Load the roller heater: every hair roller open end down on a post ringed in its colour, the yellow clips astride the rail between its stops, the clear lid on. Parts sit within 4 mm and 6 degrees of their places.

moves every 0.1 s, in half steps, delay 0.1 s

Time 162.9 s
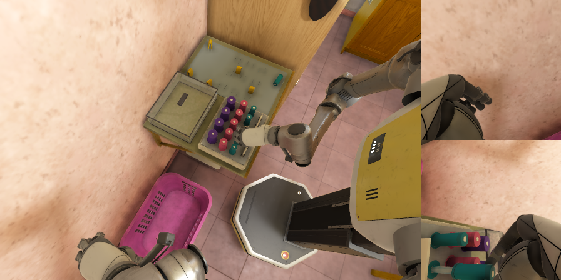C568 R534698337480576562404495474010t515532634i517568636m507548571r489546563e630675372 L454642240500600500594500465104t509510633i525388635m506387635r489387631e518641171

R500524506479498494500
R500522506471498493500
R502522507467498492500t500506498i500494498r500499501e510484531
R502520507469498493500t501508498i501493498r500499500
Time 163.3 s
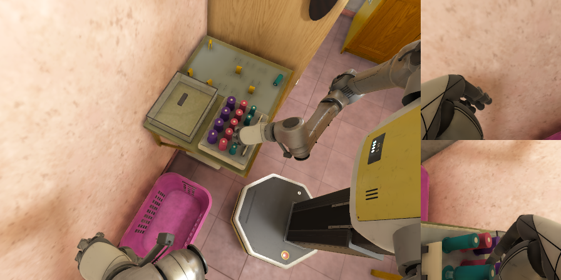C568 R534704337483586548403496474010t515532634i517568636m507548571r489546563e633673374 L453642240500600500594500465104t509510633i525388635m506387635r489387631e518641171

R502516507473498494500t501509498i501491498m500500498r500500499
R503512503483500495500t500505499i500495499m500500499
R501508501t500505499
R503504500499500501500t500505499m500500501r500500501
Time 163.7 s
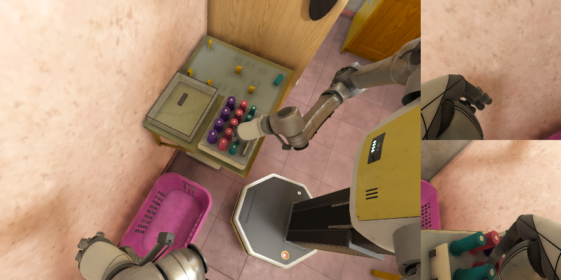C568 R534708338487594533403496474009t516532634i516568636m507548570r489546562e635670379 L453642240500600500594500465104t509510633i525388635m506387635r489387631e518641171

Rt500505499
hold
hold
R501502501t500504499i501496499
Rt500501500i500499500
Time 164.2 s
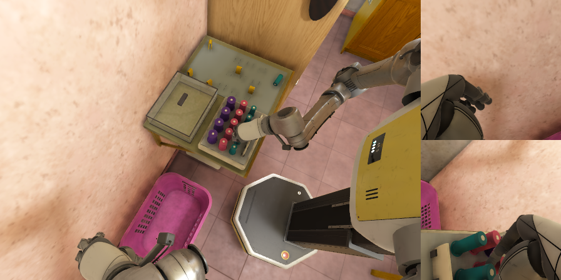C568 R534708338486593533404495474010t515532634i516568636m507548570r489545563e635670379 L453642240500600500594500465104t509510633i525388635m506387635r489387631e518641171

R503500500t500499500i500501500
R503498500
R503492500t500499500i500501500
R501484501t500499500
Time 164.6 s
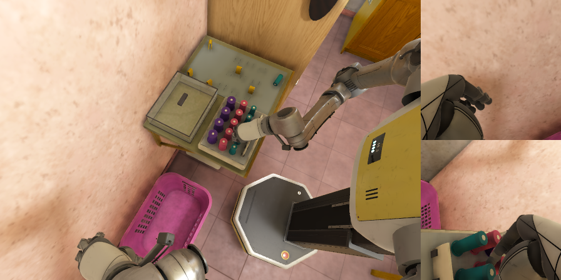C568 R534709338486593533404495474012t515531634i516569636m507548571r489546563e635670379 L453642240500600500594500465104t509510633i525388635m506387635r489387631e518641171

R506474505503504500500t500497500i500503500
R512466514507510498500t499494500i500507500m500500502r500499502
R524464536510518498500m500498504r500498505
R536468558513522498500m500500504r500499506e517492511
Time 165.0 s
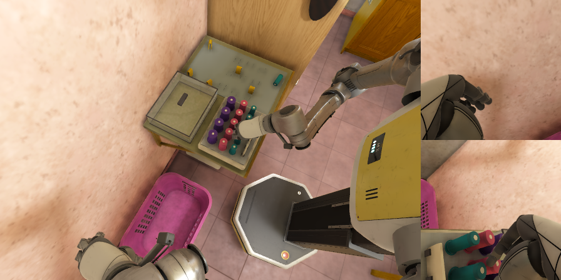C568 R535703339488593535403496477016t515527634i517573636m507548571r489545564e635671379 L453642240500600500594500465104t509510633i525388635m506387635r489387631e518641171

R547480573514522497500m499500506r500499505e531482520
R553494581515522495500m499500505r500500503e543478521
R555502585515522495500m500500502r500500502e549476521
R556508584514522497500m500500502e552474520
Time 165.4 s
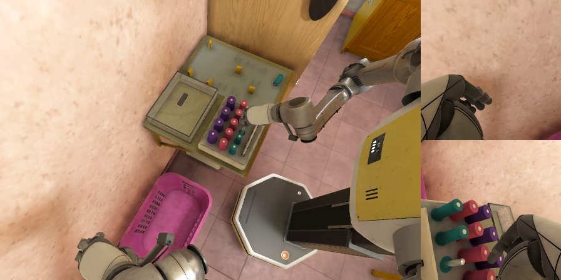C568 R545699355497589545400500493021t514525634i517577636m507547578r489543570e642667382 L453642240500600500594500465104t509510633i525388635m506387635r489387631e518641171

R555512585514522497500e550470519
R555516585514522497500e547470516
R553520584514522497500e544470514
R553522581514522497500e539472511
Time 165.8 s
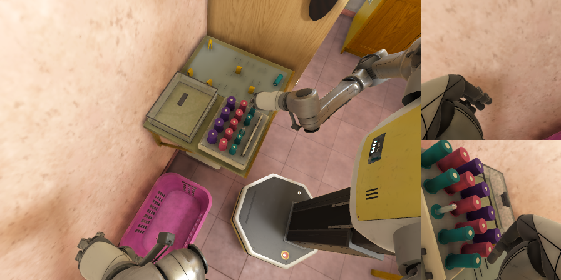C568 R557701374507584553401502510021t514524634i517577636m507547580r489544571e654660387 L453642240500600500594500465104t509510633i525388635m506387635r489387631e518641171

R553526581515522495500e534474510
R552528583515520495500e531478507
R552532580514520497500e529482504
R550536579513522498500e521484503
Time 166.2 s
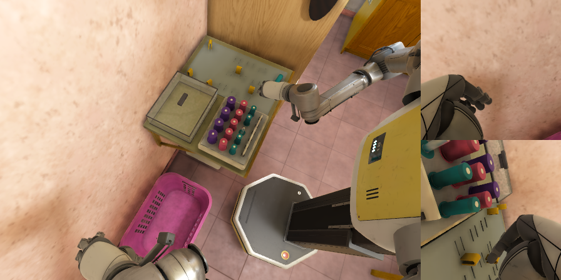C568 R568707392519578560404504526021t514524634i517577636m507547580r489544571e663654389 L454642240500600500594500465104t509510633i525388635m506387635r489387631e518641171

R549540577514522497500
R547544576514522497500
R543548569514520497500
R536550558513518498500
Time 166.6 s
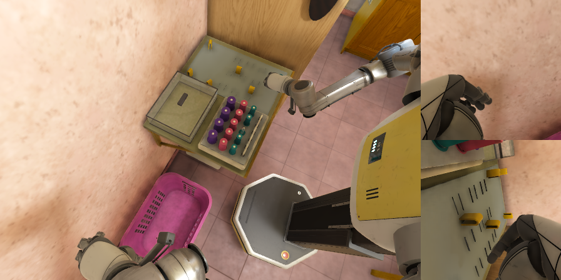C568 R580716410531571563409502542021t514524634i517577636m507547580r489544571e668652389 L454642240500600500594500465104t509510633i525388635m506387635r489387631e518641171

R526548540510516498500e485518489
R515540525508514497500e480520490
R508532512507510498500e481520488
R504526501
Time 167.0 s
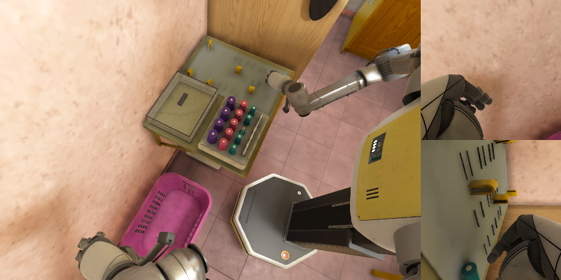C568 R586726420541566564416500554021t514524634i517577636m507547580r489544571e665655386 L454642240500600500594500465104t509510633i525388635m506387635r489387631e518641171

R501518499
R501512499500502500500
hold
R500500500500500500500
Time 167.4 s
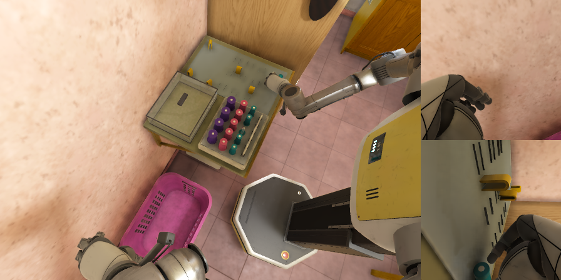C568 R586730420543564564417500556021t514524634i517577636m507547580r489544571e663658384 L454642240500600500594500465104t509510633i525388635m506387635r489387631e518641171

hold
hold
R503500500t500502500i499496499
R504502498t501505500i500493499
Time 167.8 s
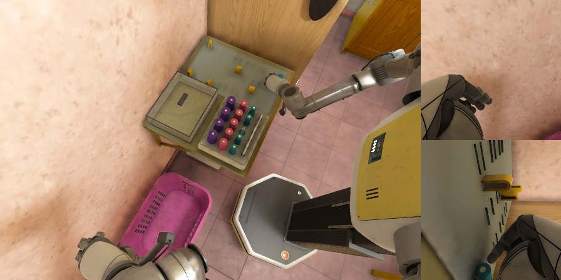C568 R586731420543564564417500556021t514524634i517577636m507547580r489544571e663658384 L453642240500600500594500465104t509510633i525388635m506387635r489387631e518641171

R503504497i500494500
Rt501504500i500496500
Rt501504500i500495500
Ri500495500
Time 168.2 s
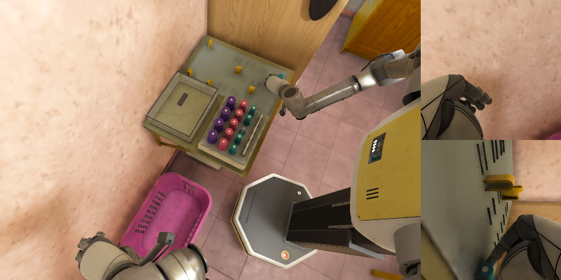C568 R586731420543564564417500556012t515530634i517570636m507547580r489544571e663658384 L454642240500600500594500465104t509510633i525388635m506387635r489387631e518641171

Rt500504500i500495500
Rt500502499i500497499
Rt500507498i501493497m500500498r500500498
R503496500t501512497i502489496m500500496r500500497
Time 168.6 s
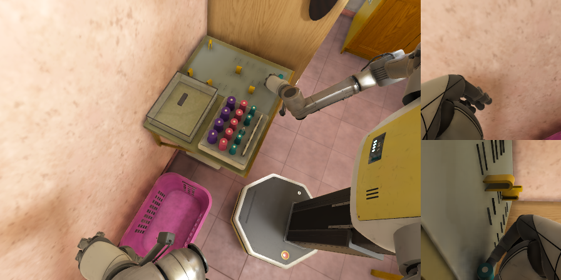C568 R586731420543564564417500556010t515531634i516567636m507547580r489544571e663658384 L454642240500600500594500465104t509510633i525388635m506387635r489387631e518641171

R503490500t501513497i502489497r500500497
R501484499499500501500t501513497m500500497r500500497
R498472496495502506500t501512497i502489497m500500497r500500497
R497458492489506515500t501512496m500500497r500500497
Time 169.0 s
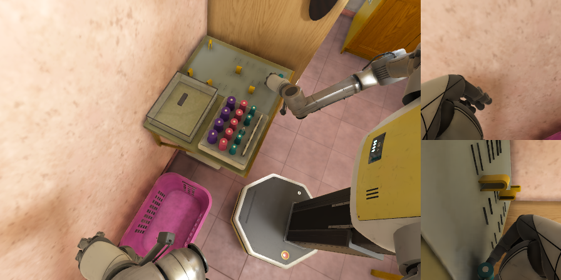C568 R586729420542565563417500556008t516532634i517567635m507547575r489544567e664658384 L454642240500600500594500465104t509510633i525388635m506387635r489387631e518641171

R489444479484508521500t501512497i501488496m500500497r500500497
R482438467480510525500t501512497m500500497r500501497e520488502
R474436457477510528500t501511497m500500497r500501497e514496497
R468440452479510529500t501512496m500500497e508506488
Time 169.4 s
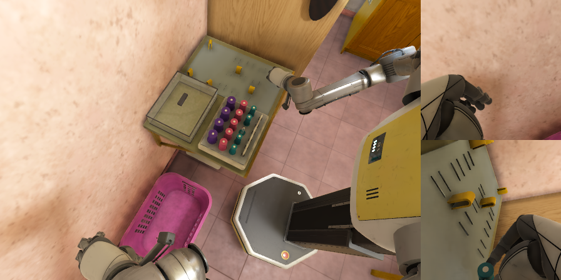C568 R582717414534580550422494562008t516532634i517566635m507547571r489544563e669654385 L454642240500600500594500465104t509510633i525388635m506387635r489387631e518641171

R468444446480512528500t501512497m500501497r500501498e502512480
R468448443477512528500t501512497
R465450443477512528500t501512497r500501499
R465454441477510528500t501512497
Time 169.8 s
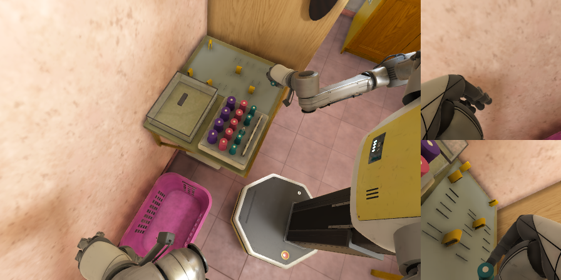C568 R574706401518593533429489570009t516532634i517566635m507548568r489546561e670656381 L453642240500600500594500465104t509510633i525388635m506387635r489387631e518641171

R463456439477510528500t501512497e486530468
R463460439477512528500t501512497e483532465
R462462438479512529500t501512497e480534460
R463466436479510529500t501512497
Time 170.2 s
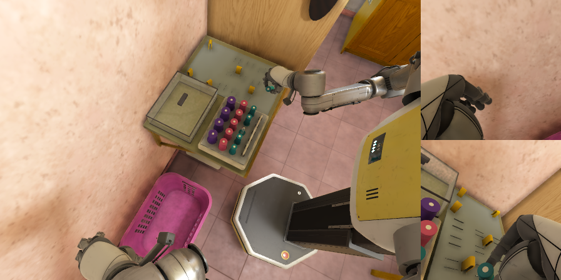C568 R565697387499599516438487578009t516532634i517566635m507548568r489546560e668663373 L453642240500600500594500465104t509510633i525388635m506387635r489387631e518641171

R463470436477510528500t501512497
R463472436477510528500t501512497
R463474436477510528500t501512497e479528446
R463478436477510528500t501512497e482526443
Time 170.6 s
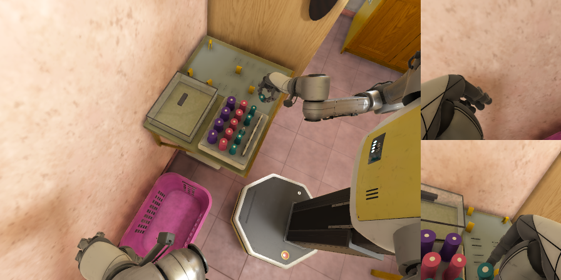C568 R555690373479598500447489584009t516532634i517566635m507548568r489546560e664670361 L453642240500600500594500465104t509510633i525388635m506387635r489387631e518641171

R463484436477510528500t501512497e485524437
R465490438477512528500t501512497e490520434
R468500441479512529500t501512497e500512432
R469510445479510529500t501512497
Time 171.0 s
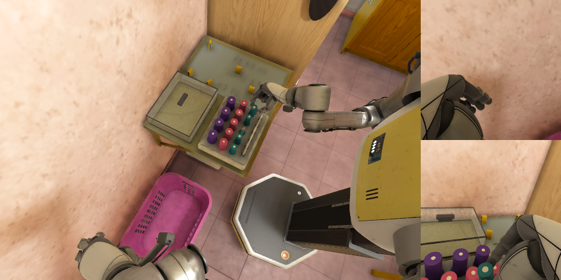C568 R546687358458590486457493590009t516532634i517566635m507548568r489546560e660675347 L453642240500600500594500465104t509510633i525388635m506387635r489387631e518641171

R479524461478508526500t501512497
R488534475481508523500t501512497
R498534487488506516500t501512497
R504526498495502509500t501512497
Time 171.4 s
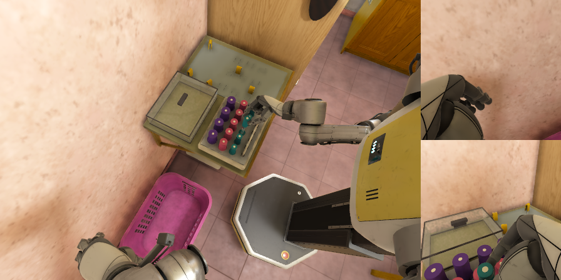C568 R540692349442578478464499593009t516532634i517566635m507548568r489546560e664675334 L453642240500600500594500465104t509510633i525388635m506387635r489387631e518641171

R504514501t501512497
Rt501512497
Rt501512497
Rt501512497
R503500503t501512497
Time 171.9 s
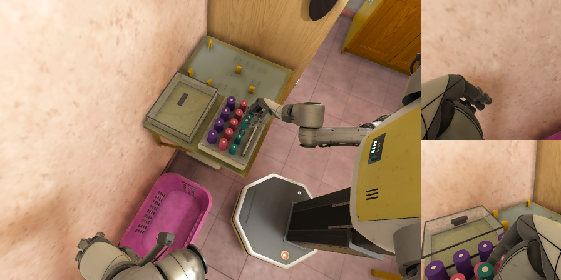C568 R540695349440577477464500593009t516532634i517566635m507548568r489546560e666674332 L453642240500600500594500465104t509510633i525388635m506387635r489387631e518641171

R504504504t501512497
R504508504501500499500t501512497
R504518504t501512497
R503526503501500496500t501512497e499500504
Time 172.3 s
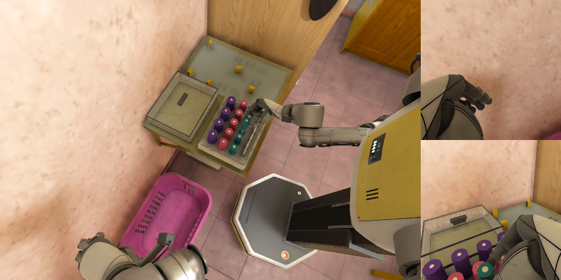C568 R541696350440577477464499593009t516532634i517566635m507548568r489546560e666674332 L453642240500600500594500465104t509510633i525388635m506387635r489387631e518641171

R501526501505500488500t501512497e485506508
R499522499508500480500t501512497e468514508
R497522497510500471500t501512497e454520509
R496522499513500468500t501512497e446520524
